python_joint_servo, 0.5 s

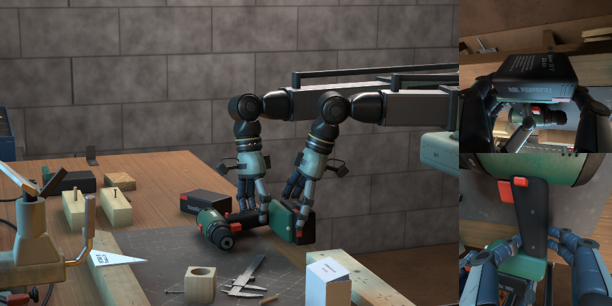R joints -6 89 255 11 -92 90, 706 -55 40, -6 19 -98, 11 -98 -19, 35, tips 0 -27 145, 12 25 146, -12 25 146. L joints -14 91 117 3 -73 -86, 641 5 61, 29 -13 -95, 19 98 -8, 109, tips 0 63 148, 12 -65 147, -12 -62 148. Torso joints 677. Camera 1273 1494 542, -30 -93 -21, -95 31 0
right.servo_j([-0.103, 1.561, 0.255, 0.193, -1.605, 1.563])
right.gripper.move(0.035)
right.move_thumb(0.000, -0.027, 0.145)
right.move_index(0.012, 0.025, 0.146)
right.move_middle(-0.012, 0.025, 0.146)
left.servo_j([-0.250, 1.584, 0.117, 0.058, -1.268, -1.505])
left.gripper.move(0.109)
left.move_thumb(0.000, 0.063, 0.148)
left.move_index(0.012, -0.065, 0.147)
left.move_middle(-0.012, -0.062, 0.148)
torso.move(0.677)

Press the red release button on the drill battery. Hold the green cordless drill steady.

right.servo_j([-0.080, 1.561, 0.257, 0.191, -1.626, 1.467])
right.gripper.move(0.020)
right.move_thumb(0.000, 0.003, 0.133)
right.move_index(0.012, 0.004, 0.139)
right.move_middle(-0.012, 0.006, 0.140)
left.servo_j([-0.225, 1.582, 0.115, 0.073, -1.268, -1.530])
left.gripper.move(0.094)
left.move_thumb(0.000, 0.035, 0.150)
left.move_index(0.012, -0.039, 0.151)
left.move_middle(-0.012, -0.039, 0.151)
